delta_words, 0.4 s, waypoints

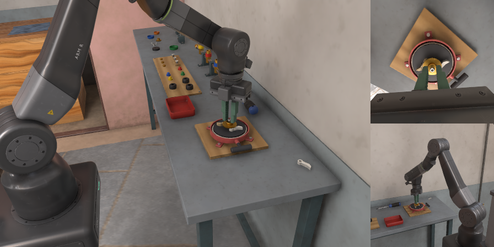R 106 467 762, -1 100 0, 82 0 -57, 17. Base. Camera 542, -3 53 84, 100 6 0

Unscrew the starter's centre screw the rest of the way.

R near 1 cw 7 close 6 B500500500
